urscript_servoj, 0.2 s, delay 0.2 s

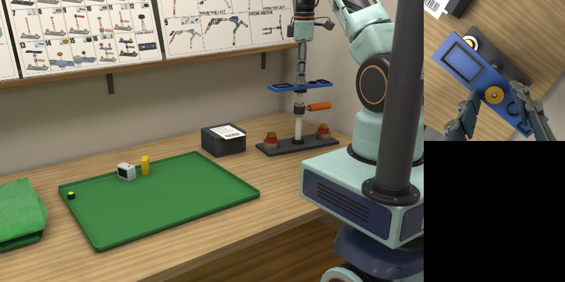R joints 11 44 -30 69 21 72 -88, 568 -275 251, 0 0 -100, 75 -67 0, 50. Torso joints 439. Base. Camera -451 705 568, 79 -49 -36, -53 -85 -2
servoj([0.1853, 0.7737, -0.5149, 1.2038, 0.3746, 1.2534, -1.5336])
rq_move(162)
set_torso([0.439])
set_base([0.000, 0.000, 0.0000])

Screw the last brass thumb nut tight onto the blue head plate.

servoj([0.2903, 0.7372, -0.3160, 1.2096, 0.2244, 1.2265, -2.3310])
